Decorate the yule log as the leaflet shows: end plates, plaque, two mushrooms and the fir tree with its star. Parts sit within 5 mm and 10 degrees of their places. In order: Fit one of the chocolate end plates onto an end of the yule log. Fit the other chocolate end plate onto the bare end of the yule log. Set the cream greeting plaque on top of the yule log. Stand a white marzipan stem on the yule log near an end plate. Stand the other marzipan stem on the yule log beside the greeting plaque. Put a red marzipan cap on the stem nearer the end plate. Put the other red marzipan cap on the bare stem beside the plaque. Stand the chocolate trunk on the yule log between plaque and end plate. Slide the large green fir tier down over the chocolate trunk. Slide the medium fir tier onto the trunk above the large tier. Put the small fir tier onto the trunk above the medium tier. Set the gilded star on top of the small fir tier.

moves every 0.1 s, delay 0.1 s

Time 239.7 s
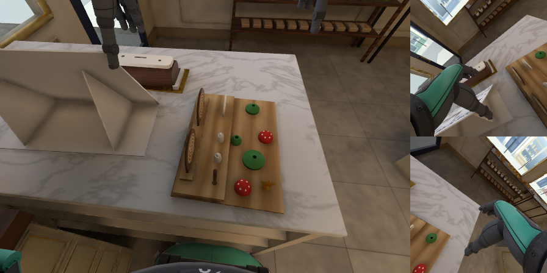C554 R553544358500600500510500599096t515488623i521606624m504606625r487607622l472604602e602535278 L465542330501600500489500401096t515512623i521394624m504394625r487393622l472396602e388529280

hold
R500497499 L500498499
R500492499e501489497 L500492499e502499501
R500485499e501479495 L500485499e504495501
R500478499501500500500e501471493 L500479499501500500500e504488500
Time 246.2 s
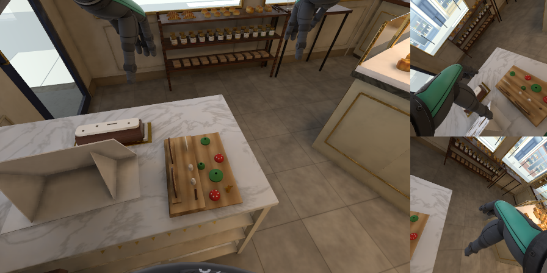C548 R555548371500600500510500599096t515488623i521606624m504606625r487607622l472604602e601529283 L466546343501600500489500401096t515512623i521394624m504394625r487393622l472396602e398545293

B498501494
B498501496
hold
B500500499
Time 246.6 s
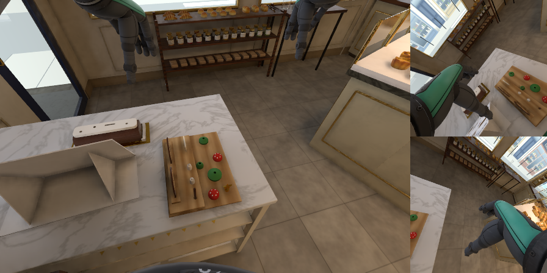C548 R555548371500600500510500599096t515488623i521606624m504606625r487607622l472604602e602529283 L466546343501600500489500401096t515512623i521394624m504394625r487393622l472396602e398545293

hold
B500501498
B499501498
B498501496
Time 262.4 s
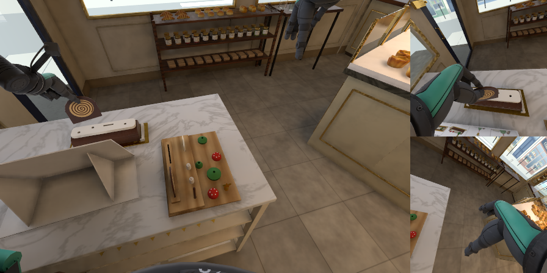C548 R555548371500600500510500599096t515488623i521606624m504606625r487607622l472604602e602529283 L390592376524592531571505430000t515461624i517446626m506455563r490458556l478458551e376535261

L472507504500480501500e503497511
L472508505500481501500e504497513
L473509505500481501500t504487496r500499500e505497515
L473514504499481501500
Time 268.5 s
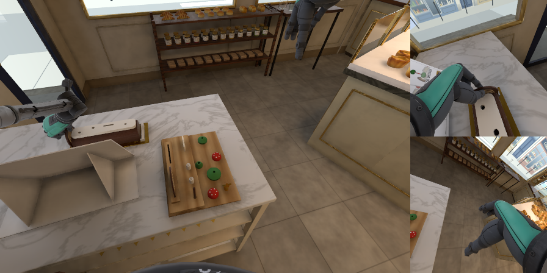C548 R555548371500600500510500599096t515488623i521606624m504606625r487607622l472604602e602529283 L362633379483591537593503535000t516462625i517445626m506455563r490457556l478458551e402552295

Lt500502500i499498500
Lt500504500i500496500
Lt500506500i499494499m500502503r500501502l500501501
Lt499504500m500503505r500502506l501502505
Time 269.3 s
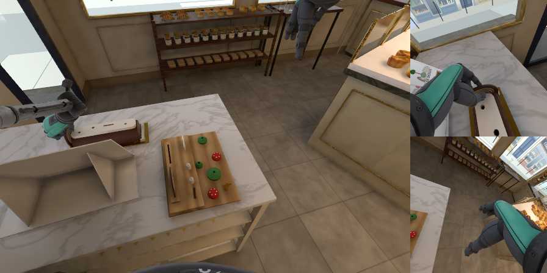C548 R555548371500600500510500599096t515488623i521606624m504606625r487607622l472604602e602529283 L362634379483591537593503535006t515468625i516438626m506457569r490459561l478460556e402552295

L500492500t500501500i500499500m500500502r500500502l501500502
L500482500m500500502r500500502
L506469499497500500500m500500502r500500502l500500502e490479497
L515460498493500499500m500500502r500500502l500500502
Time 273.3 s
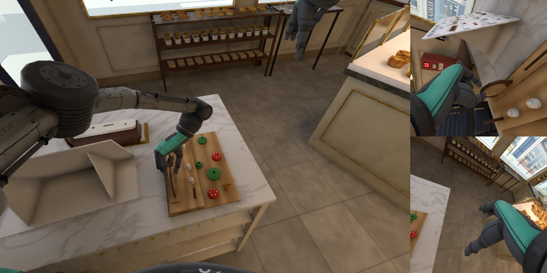C548 R555548371500600500510500599096t515488623i521606624m504606625r487607622l472604602e602529283 L473631331507586450597506524007t515469625i516437625m507456574r490460566l478460560e443548311

hold
L500502500
hold
Lt500494500i500505500
hold
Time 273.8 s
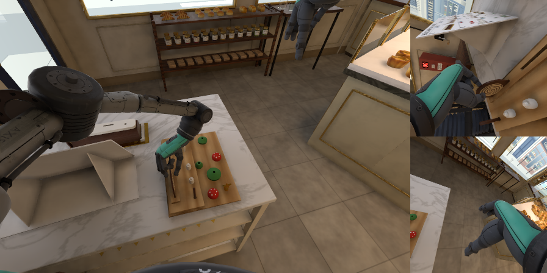C548 R555548371500600500510500599096t515488623i521606624m504606625r487607622l472604602e602529283 L473633331507586450597506524006t515468625i516438626m507456574r490460566l478460560e443549311

Li500505500
Lt500495500i501505500
Lt500495500i501505500
Lt500495500i501506500
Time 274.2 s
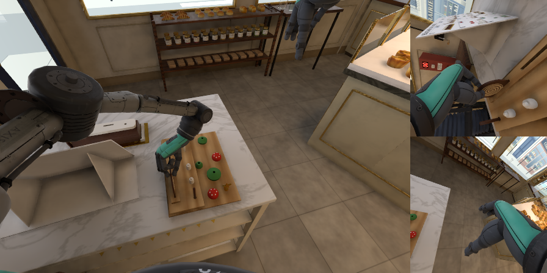C548 R555548371500600500510500599096t515488623i521606624m504606625r487607622l472604602e602529283 L473633331507586450597506524000t515462625i516444626m507456574r490460566l478460560e443549311

L500494500t500498499i500503499
L500483499t501493497i501508497m500500498r500500499l501500499
L500472500500504500500t501488495i502512494m500500497r500500497l501500497e493480503
L500467500500510500500t502484494i502510495m500500497e494475503
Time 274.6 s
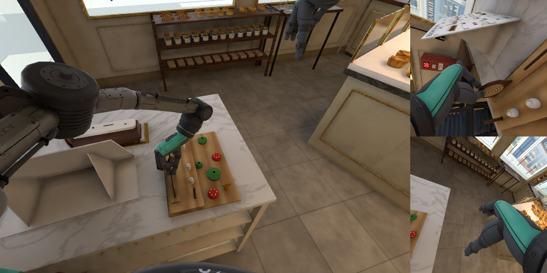C548 R555548371500600500510500599096t515488623i521606624m504606625r487607622l472604602e602529283 L473627330506586450597506523000t515462625i516447626m507456573r490460565l479460559e441545311

L501466501500515500500t502483494i502511495m500500497r500500497e496475502
L500467501500518500500t502484495i502514495m500500497r500500497l501500498e498476502
L500467503500520500500m500500497l501500498
Re500499500 L499468504500520500500t502486496m500500497r500500497l500500498e501470499
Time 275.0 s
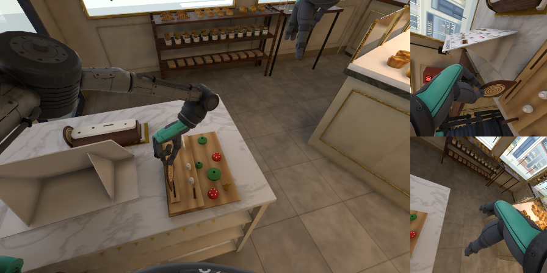C548 R554548371500600500510500599096t515488623i521606624m504606625r487607622l472604602e602529283 L473614331495587450600505499000t515460624i516445626m507456569r490460561l479460555e440534312

L498468505499520500500m500500497r500500497l500500498e502467498
L497468505499520500500e500469497
L496469507500520500500t502486495m500500497r500499497l500499498
L495470509500520500500
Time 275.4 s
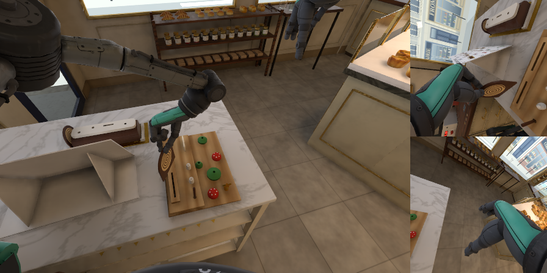C548 R555548371500600500510500599096t515488623i521606624m504606625r487607622l472604602e602528283 L471601334481587454596505471000t515460625i516445626m507456566r490460559l479460553e439522310

L494471511500520500500
L492472513500520500500m500499498r500499499l500499498
L491474515500520500500
L490476516500520500500
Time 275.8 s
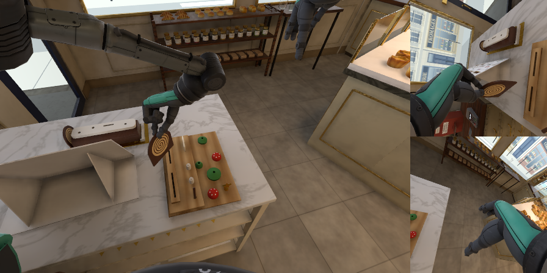C548 R555548371500600500510500599096t515488623i521606624m504606625r487607622l472604602e602528283 L468590339470587461584505445000t515460625i516445626m507455563r490459557l478459551e435514308

L489478518500519500500i503516494r500498499
L487481520500519500500e486483491
L486484521500520500500
L485486523500520500500
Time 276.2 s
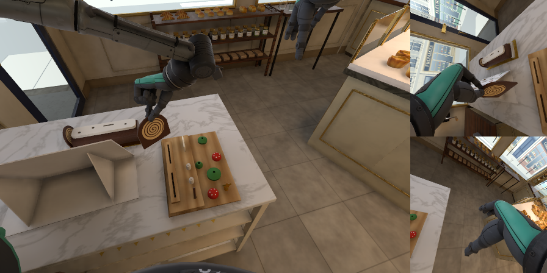C548 R555548371500600500510500599096t515488623i521606624m504606625r487607622l472604602e602528283 L462582348460587471566505425000t515460625i517445626m507455563r490457556l478458551e429507305

L485489523500520499500e477497492
L484491524500520499500
L484493524500521499500
L484496525500521500500
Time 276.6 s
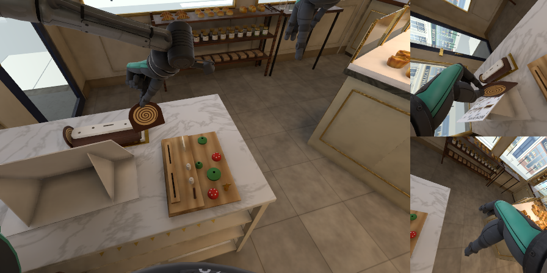C548 R555548371500600500510500599096t515488623i521606624m504606625r487607622l472604602e602529283 L456579358455588483542505409000t515460625i517445626m507455563r490457556l478458551e420506301

L484499525500520500500e473510491
L484499525500520499500e470517491
L483502525500520499500e471517490
L483503525500520499500e475511489
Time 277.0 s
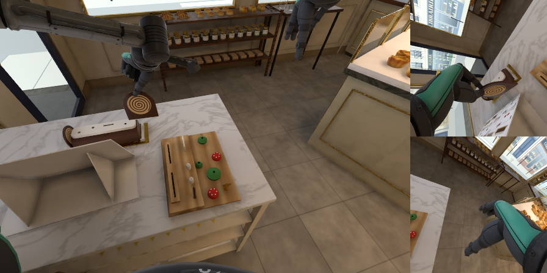C548 R555548371500600500510500599096t515488623i521606624m504606625r487607622l472604602e602528283 L449578369452588496515504401000t515460625i517445626m507455563r490457556l478458551e409511297

L483505524500520499500e477512489
L484507524500520499500e477518490
L484510524500521499500
L484512523500521499500
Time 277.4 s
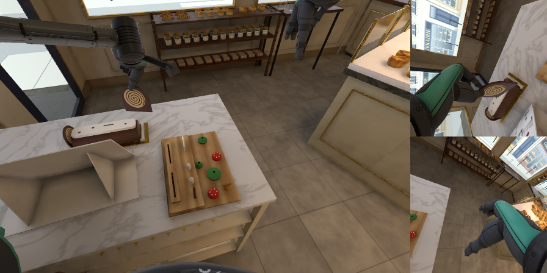C548 R555548371500600500510500599096t515488623i521606624m504606625r487607622l472604602e602528283 L442581379453588509487504401000t515460625i517445626m507455563r490457556l478458551e401517293

L484515522500520499500
L485519520500520499500
L487521519500520499500
L488523517500520499500t503486495e491517495
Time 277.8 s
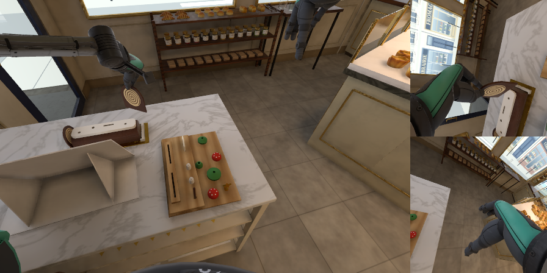C548 R555548371500600500510500599096t515488623i521606624m504606625r487607622l472604602e602528283 L436587388458588522460504408000t515460625i517445626m507455563r490457556l478458551e396522291

L489525516499520499500
L489528513499520499500
L491528511499521499500
L492530509499521499500
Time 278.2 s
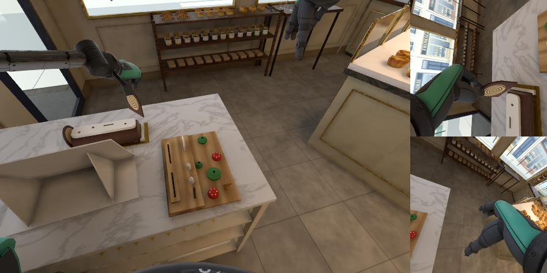C548 R555548371500600500510500599096t515488623i521606624m504606625r487607622l472604602e602528283 L432598394466589532436503423000t515460625i517445626m507455563r490457556l478458551e395527291

L493529508500520499500
L494530507500520499500
L495530506500520500500
L497531504500521500500
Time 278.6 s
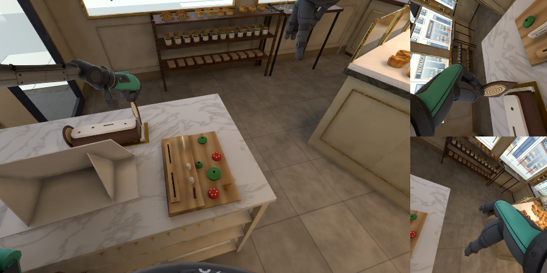C548 R555548371500600500510500599096t515488623i521606624m504606625r487607622l472604602e602528283 L429610398477589539418503443000t515460625i517445626m507455563r490457556l478458551e396537293

L498529503500521500500
L498528502500520500500
L499525501500517500500
L500522500500513500500
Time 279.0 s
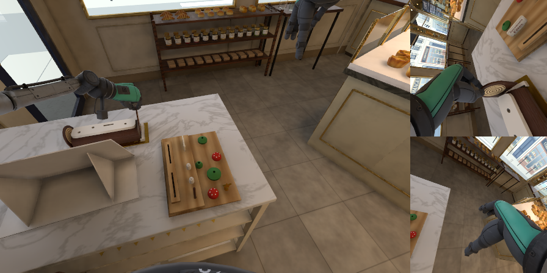C548 R555548371500600500510500599096t515488623i521606624m504606625r487607622l472604602e602528283 L429622399488589543406503466000t515460625i517445626m507455563r490457556l478458551e401550295

L500515500500509500500
hold
hold
L500499500
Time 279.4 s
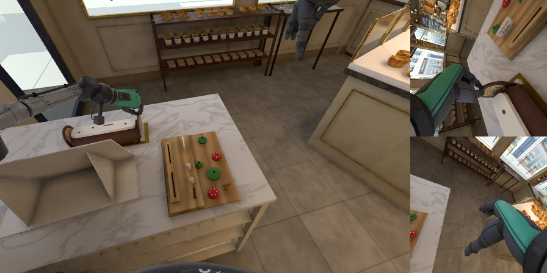C548 R555548371500600500510500599096t515488623i521606624m504606625r487607622l472604602e602528283 L429626399491589544404503474000t515460625i517445626m507455563r490457556l478458551e405554296

hold
hold
L500498500
L499497500
L497497499501498498500
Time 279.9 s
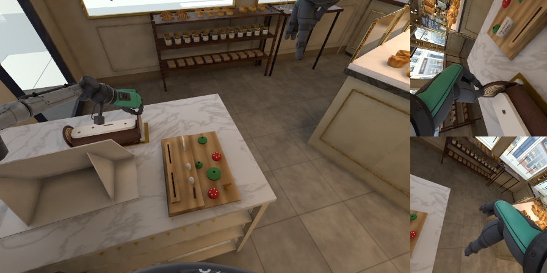C548 R555548371500600500510500599096t515488623i521606624m504606625r487607622l472604602e602528283 L429626399491589544404503474000t515460625i517445626m507455563r490457556l478458551e405554296

L495498498501497496500
L494499497502496495500
L494500497502496495500
L496500498501497497500
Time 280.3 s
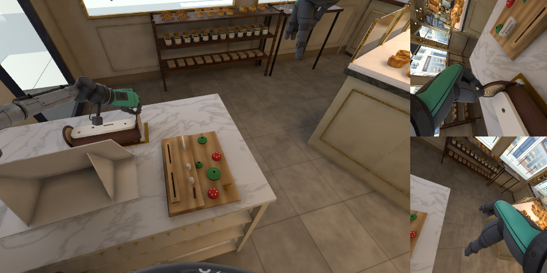C548 R555548371500600500510500599096t515488623i521606624m504606625r487607622l472604602e602528283 L427625398494589545405509470000t515460625i517445626m507455563r490457556l478458551e402555293

L498499499
hold
hold
hold
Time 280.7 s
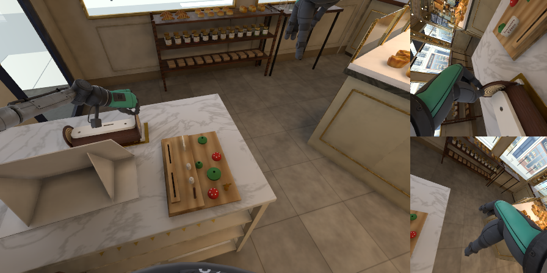C548 R555548371500600500510500599096t515488623i521606624m504606625r487607622l472604602e602528283 L426625398494589546406510468000t515460625i517445626m507455563r490457556l478458551e401555293

hold
Lt504486495
hold
L501501499
hold
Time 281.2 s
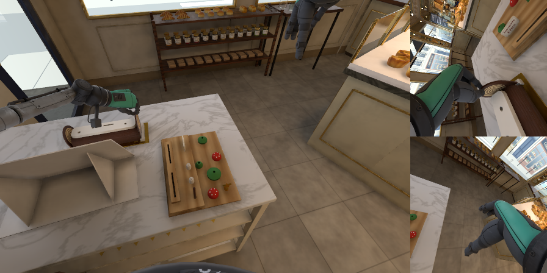C548 R555548371500600500510500599096t515488623i521606624m504606625r487607622l472604602e602528283 L426625398494589546406510468000t516460625i517445626m507455563r490457556l478458551e401555293

hold
hold
hold
L498499500500502501500
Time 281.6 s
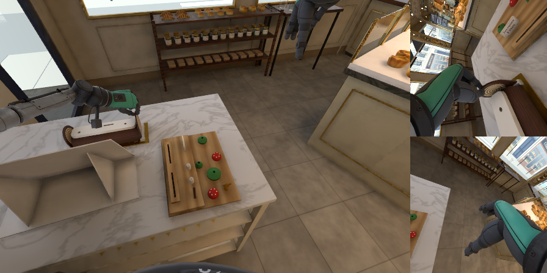C548 R555548371500600500510500599096t515488623i521606624m504606625r487607622l472604602e602528283 L426626398494589546406510468000t516460625i517445626m507455563r490457556l478458551e401555293

L497499500501504502500
L498499500501504502500
L499501500
L500502500
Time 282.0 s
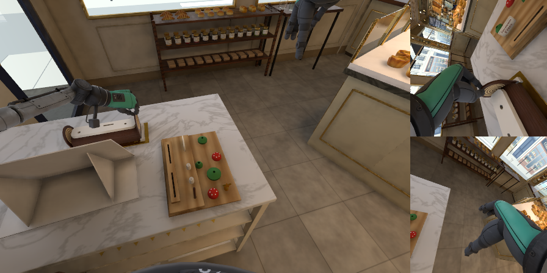C548 R555548371500600500510500599096t515488623i521606624m504606625r487607622l472604602e602528283 L425626398494588547404509472000t516460625i517445626m507455563r490457556l478458551e402555293

L500503500
L500502500
L500502500
L500501501
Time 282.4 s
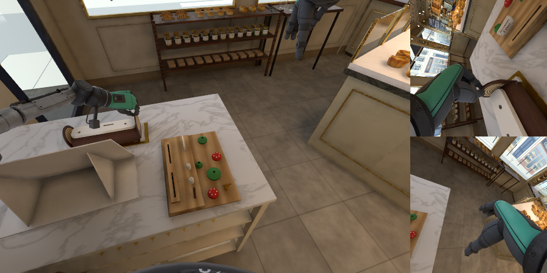C548 R555548371500600500510500599096t515488623i521606624m504606625r487607622l472604602e602528283 L425627398494588547404509472000t516460625i517445626m507455563r490457556l478458551e403556294

L500502502
L500502502
L500504500501500500500
L501504498503500500500
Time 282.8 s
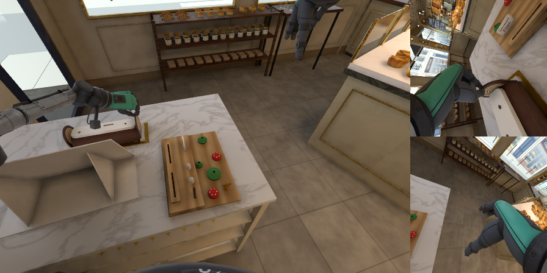C548 R555548371500600500510500599096t515488623i521606624m504606625r487607622l472604602e602528283 L425628398494588547404509472000t516460625i517445626m507455563r490457556l478458551e404557294

L500505495504500500500
L500504494504500499500e492500493
L500503495504500499500
L501502496503500499500
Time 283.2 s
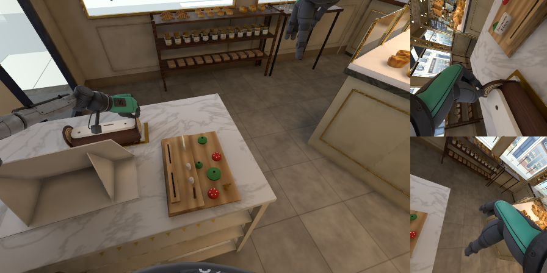C548 R555548371500600500510500599096t515488623i521606624m504606625r487607622l472604602e602528283 L425630397495586551404510472000t516460625i517445626m507455563r490457556l478458551e401558292

L500503498
L500501500501500500500
hold
hold
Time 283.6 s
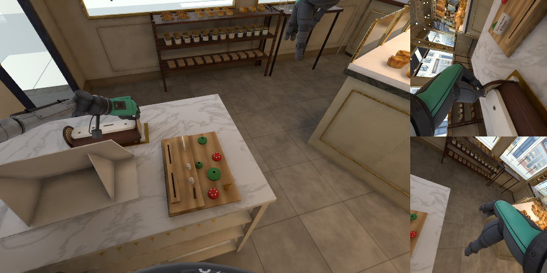C548 R555548371500600500510500599096t515488623i521606624m504606625r487607622l472604602e602529283 L425631397495585553404511473000t516460625i517445626m507455563r490457556l478458551e400559291

Lt502487495i502515494
Lt501494498i501507498
Lt501500500i500499500
Lt500501500
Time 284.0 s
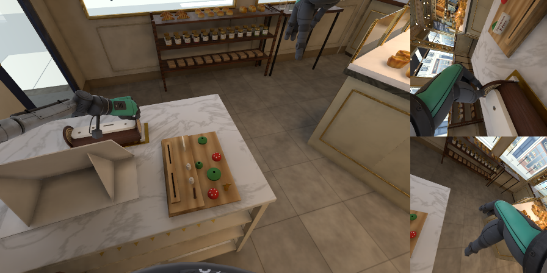C548 R555548371500600500510500599096t515488623i521606624m504606625r487607622l472604602e602529283 L425631397495585553404511473000t516461625i517445626m507455563r490457556l478458551e400559291

Lt500502500i500498500
Lt500502500i500498500
Lt501503500i500497500
Lt500506499i499495499m500499503r500502503l500501501
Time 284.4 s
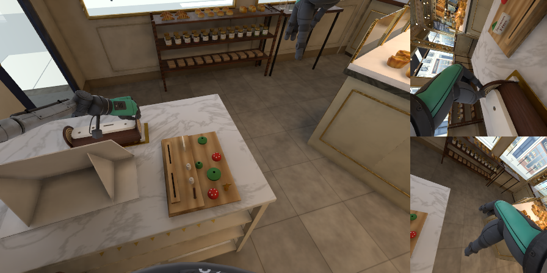C548 R555548371500600500510500599096t515488623i521606624m504606625r487607622l472604602e602529283 L425631397495585553404511473000t516463625i517442626m507455563r490457556l478458551e400559291

Lm500500505r500502506l501502505
Lm500503506r500501505l500501504
Lt499501500i499499500m500501506r500501503l501501506
Lm500499504r500500502
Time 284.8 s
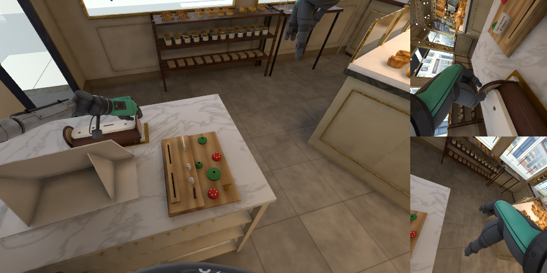C548 R555548371500600500510500599096t515488623i521606624m504606625r487607622l472604602e602529283 L425631397495585553404511473006t516468624i516438625m507457569r490459561l478460555e400559291

Lm499499504l501501504
L500493499r500500502l500500502
L500483499r500500502
L492475498499495500500m500501501l500500501
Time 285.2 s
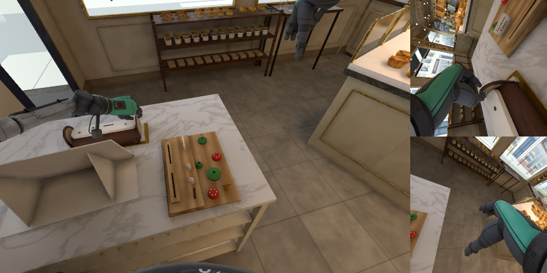C548 R555548371500600500510500599096t515488623i521606624m504606625r487607622l472604602e602529283 L425628396495585553404511473006t515468624i515438626m506456573r491459564l479461559e399557290

L482474495498488500500r499500502
L470480492498483501500m500500501
L463488490498482501500
L459494490498481500500r500500501
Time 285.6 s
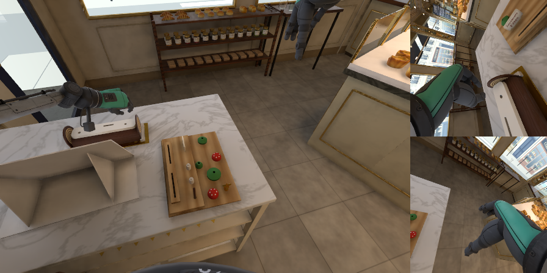C548 R555548371500600500510500599096t515488623i521606624m504606625r487607622l472604602e602529283 L415620394484586549412509454006t515468624i515438626m506457574r490460565l479461560e390549285

L458497491498481500500e487482489
L459499491498481500500
L458499490497481500500
L458500490497481500500
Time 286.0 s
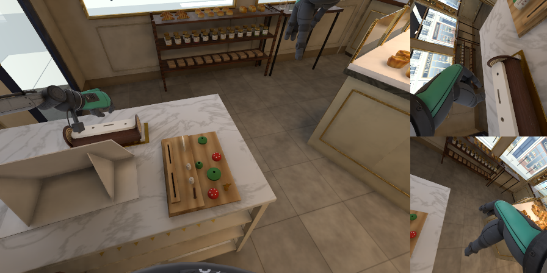C548 R555548371500600500510500599096t515488623i521606624m504606625r487607622l472604602e602528283 L398619389472587540427508433006t515468624i515438626m506456574r490460566l479461560e386542280

L458500490497481500500
L458501491498481500500
L458501491498481500500
L458503492498481499500e497500495
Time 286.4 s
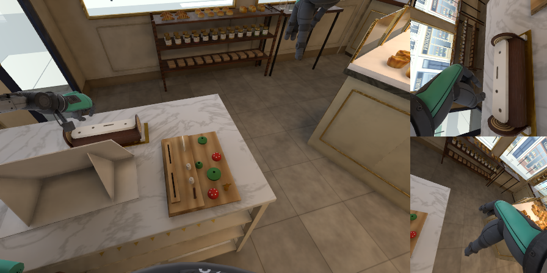C548 R555548371500600500510500599096t515488623i521606624m504606625r487607622l472604602e602528283 L381620385464588529446506416006t515468624i515438626m506456574r490460566l479461560e384538278

L458504491497480499500e498503497
L458508491497480499500e500506499
L459509492498481499500e502505502
L462516492498481499500e506506509
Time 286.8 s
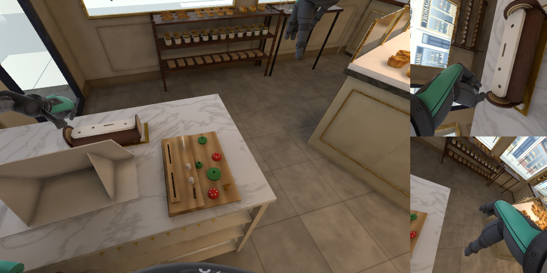C548 R554548371500600500510500599096t515488623i521606624m504606625r487607622l472604602e602528283 L364623381460590515471503404006t515468624i515438626m506456574r490460566l479461560e384540277

L466521493498482500500e509509512
L475522496499484500500
L486522498499488500500
L495515500499493500500
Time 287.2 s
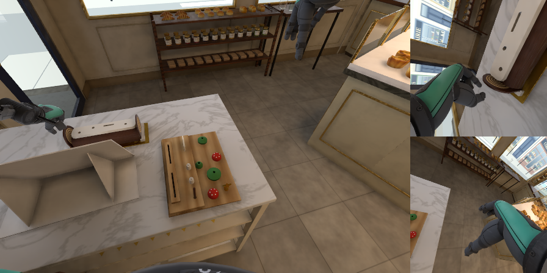C548 R555548371500600500510500599096t515488623i521606624m504606625r487607622l472604602e602528283 L353631378458591504493501400006t515468624i515438626m506456574r490460566l479461560e387544282

hold
L500501500500499500500
L500499500
hold
